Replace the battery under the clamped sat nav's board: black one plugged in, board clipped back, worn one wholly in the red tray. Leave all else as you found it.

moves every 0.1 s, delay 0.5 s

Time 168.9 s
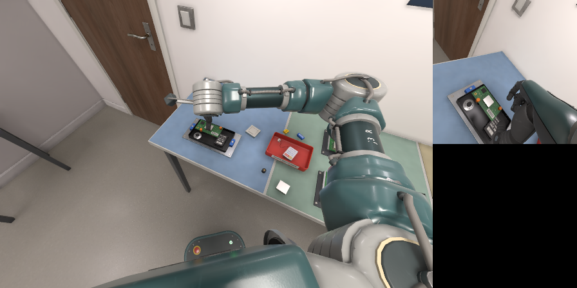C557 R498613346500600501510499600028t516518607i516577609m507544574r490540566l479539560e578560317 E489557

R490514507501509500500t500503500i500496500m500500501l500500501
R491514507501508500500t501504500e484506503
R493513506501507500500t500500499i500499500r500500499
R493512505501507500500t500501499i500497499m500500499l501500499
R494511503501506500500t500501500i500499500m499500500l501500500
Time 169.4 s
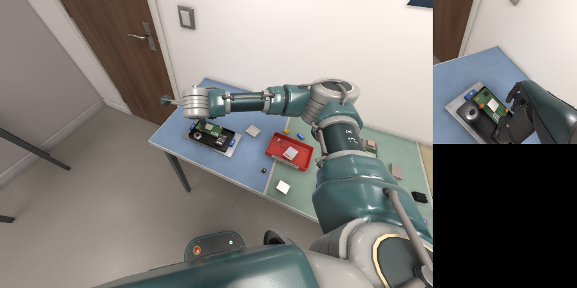C557 R494620351501600501524499597017t517524606i517569607m506544574r490540566l478539559e570565319 E489557

R496510503501505500500t500501500i500499500m499500500
R497509502t500503499i500497499m500500498r500500498l500500499
R498508501500501500500t500501500i500501500m501500500r500500501l499500500
R498508500r500500501l500500501
R498508500l500500501
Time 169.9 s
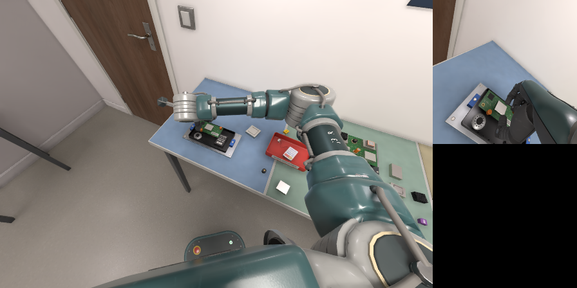C557 R490628355501600502538498592013t517527606i518565607m506544574r490540566l478539560e562570321 E489557

R498508500
R498507500
R499507499
R499506499
R499505499
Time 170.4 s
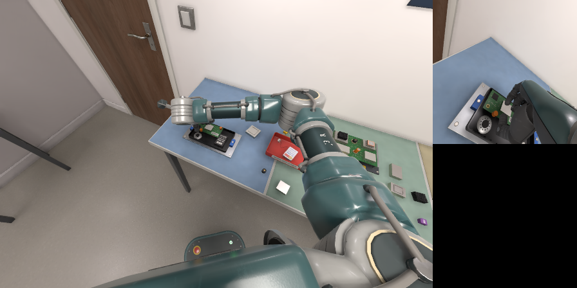C557 R488633356501600502543497590010t517529606i518564607m507543573r490540566l478539560e559573321 E489557

hold
hold
R500500499
hold
hold
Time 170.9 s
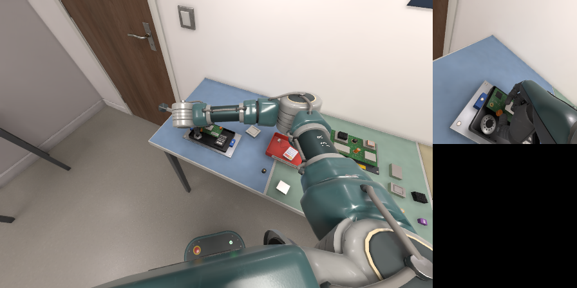C557 R488637356501600502542497591010t517529606i518565607m507544574r490540566l478539560e558575320 E489557

R499504498
R498508497
R498509498e497502500
R499508499
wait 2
R499500498
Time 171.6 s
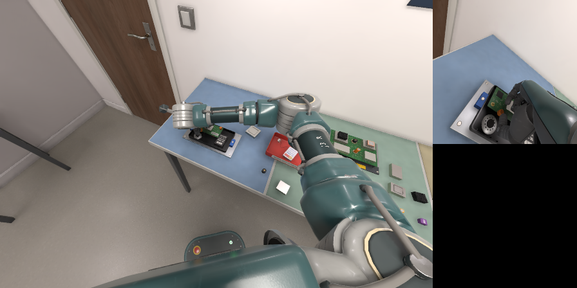C557 R488639356501600503542497590010t517529606i518565607m507544574r490540566l478539560e558576320 E489557

Rt500504500i500495500
hold
Rt500504500i500495500
Ri500495500
Rt500502500i500495500
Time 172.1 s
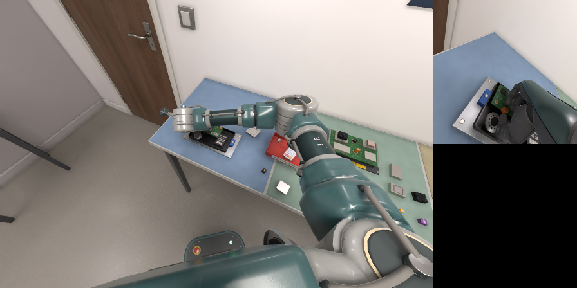C557 R488642356501600503542497591010t517529606i518565607m507544574r490540566l478539560e557577320 E489557

Rt500501500i500498500
Rt500500499i500499499r500500499l501500499
Rt501502498i501497498m500500498r500500497l501500497
Rt501505497i501495497m500500497
Rt501504498m500500497r500500497l501500497
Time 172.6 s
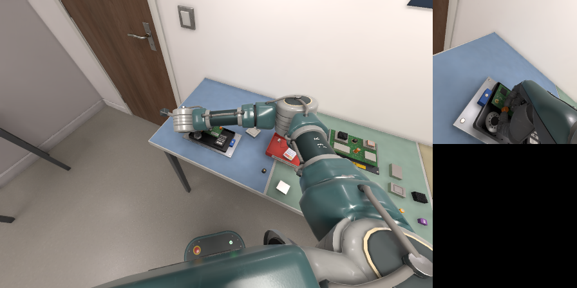C557 R488642356501600503542497591003t517533606i518558608m507544574r490540566l478539560e557577320 E489557

R500496499t501505498i501494497m500500497r500500497l501500497
R499491499m500500497r500500497
R496490502m500500497r500500497l500500498
R492493506t500505498m500500497r500500497l500500498
R490497509
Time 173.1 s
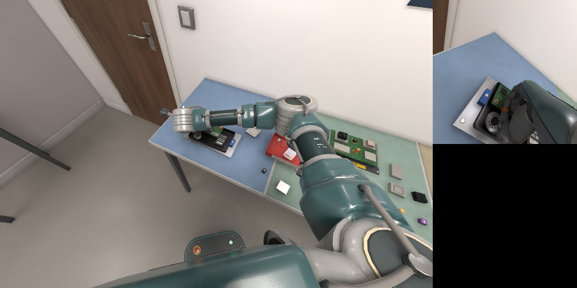C557 R488642356501600503542497591001t518534605i519557607m507544571r490540564l479539557e557577320 E489557

R489500509m500500497r500501498l500501498
R492501506
hold
Rm500501498r499501499l500501499
hold
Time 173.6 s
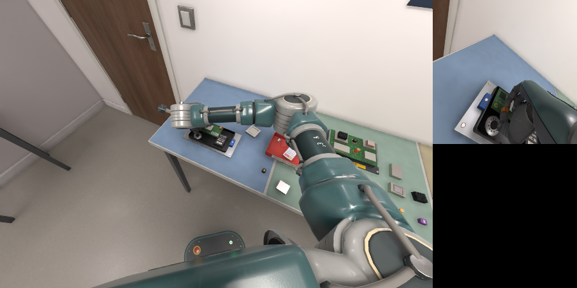C557 R486639358501600502543497590001t518535606i519557607m507544567r491540559l479539553e556576320 E489557

hold
R500501499r500502499l500501499
R500502499
R501503499
R500504499
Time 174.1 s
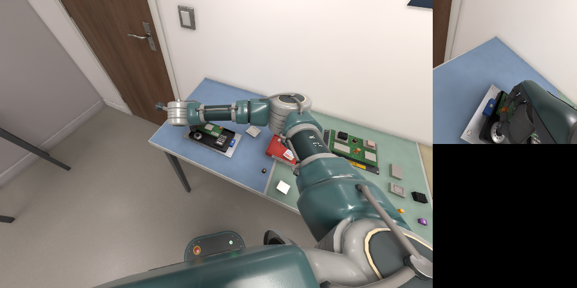C557 R483640360501600503542497591001t517535606i519557607m507544563r490541557l478541552e553576320 E489557

R500504499
R499504499
R499504499
R499504499
R499503498
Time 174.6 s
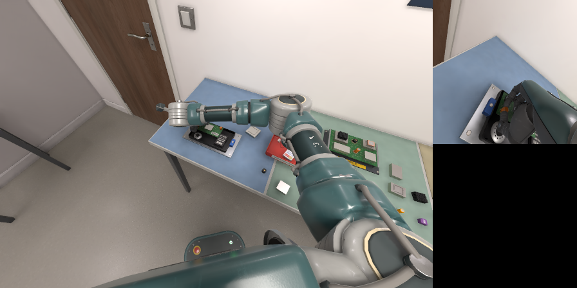C557 R484641360501600503542497590001t517535606i519557607m507545563r490543556l478542551e553576320 E489557

R499500499
hold
hold
hold
hold
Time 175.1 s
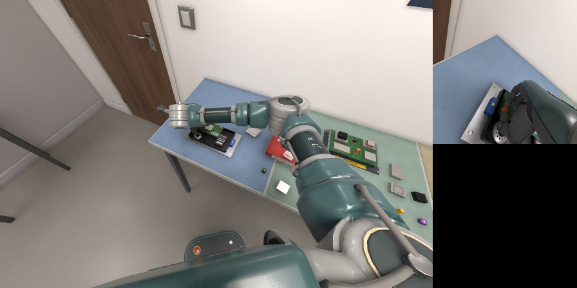C557 R484643361501600503542497590001t517535606i519557607m507545563r490543556l478542551e553577320 E489557

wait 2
R500499498t500502499i500497499
Rt500499500i500500501
Ri500501500
Rt500498500i500502499
Rt500497500i500502499
Rt500496500i500503500
Rt500494500i499508500m500499505r500498503l500499501
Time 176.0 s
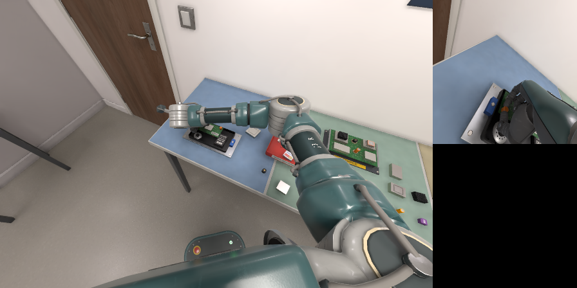C557 R484642360501600503542497591002t517534606i518557608m507545563r490543556l478542551e553577320 E489557

Rt500496500m500499506r500498506l501498505
Rm499500506r500499504l500498504
Rm499500506r500500502l501499506
R499497499m500500505r500500502
R499492499t500499500i500501500l501500504
R499486499501499500500t499493501i499507500m500500502r500500502l500500502
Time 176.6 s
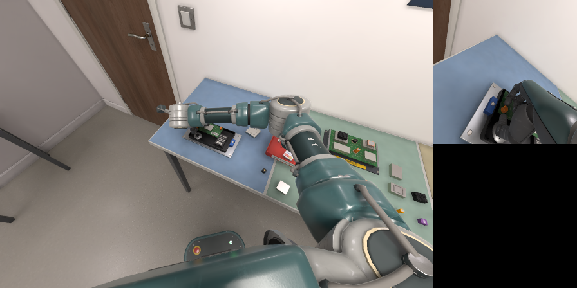C557 R484642360501600503542497591012t517528606i518564607m507544566r490541558l478541551e553577320 E489557

R500481499500497500500t498488502i498512501r500500502
R501475497500494500500t497485509i498515509r500500502
R503468495500491500500t499486514i499516517r500500502
R507467490499489500500t501484514i500516514e521481501
R511470486499489500500t501483509i500514507r500499501e523480500
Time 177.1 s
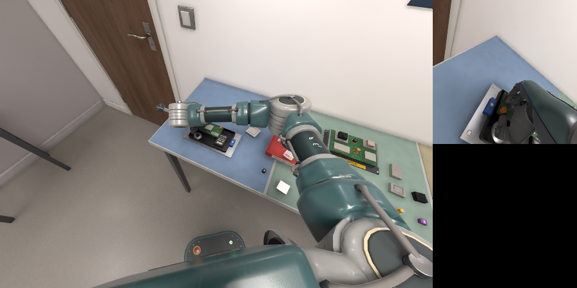C557 R484640360501600503542497591015t517526606i517568607m506544573r490541563l479539559e553577320 E489557

R514474483499490500500t502485503i500510501
R516477482499490500500t500491500i500509499
R517479481499490500500t499494499
R518479480499490499500
R517480480499490499500
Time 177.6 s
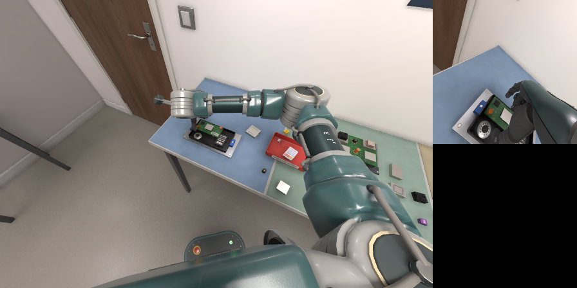C557 R486626358500600502529498596052t516502623i515594625m506544574r490541565l478539559e560570321 E489557

R516480481499491500500
R513483485499493500500
R508489489499495500500
R503494493500497500500
R501497497
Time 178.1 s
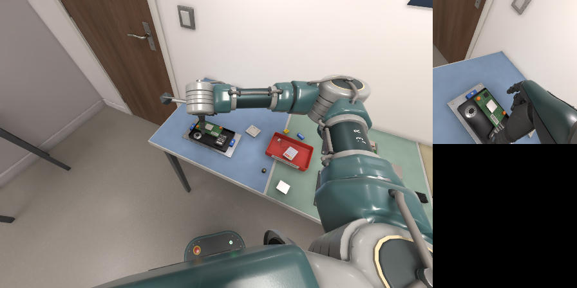C557 R495614348500600501511499599071t516488623i515605623m506544574r490540566l479539559e574563318 E489557

hold
hold
hold
hold
hold
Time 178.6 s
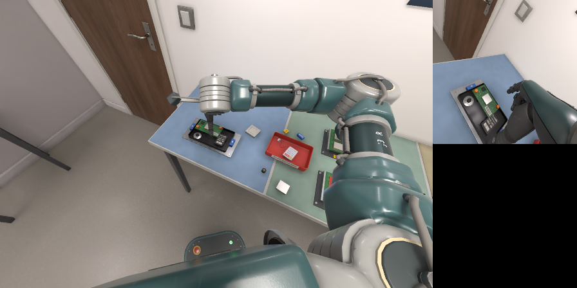C557 R500607343500600500501500600072t516488623i515606623m506544574r490540566l479539559e583559315 E489557

hold
hold
hold
hold
hold
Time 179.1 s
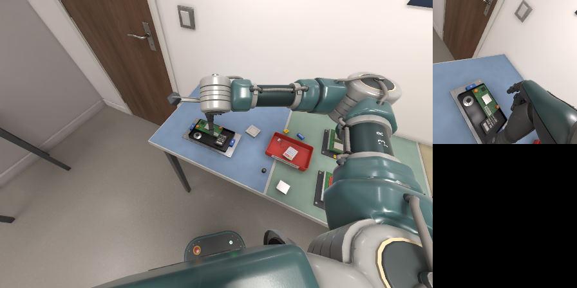C557 R501607343500600500501500600072t516488623i515606623m506544574r490540566l479539559e584559315 E489557

hold
hold
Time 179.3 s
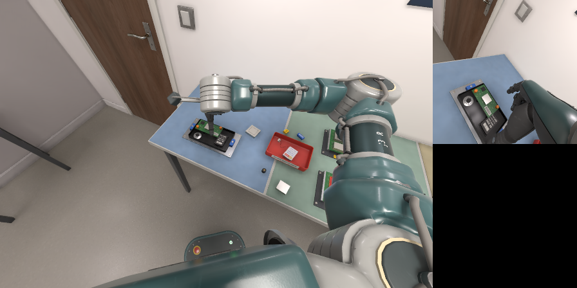C557 R501607343500600500501500600072t516488623i515606623m506544574r490540566l479539559e584559315 E489557

hold
hold
hold
hold
hold
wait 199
done
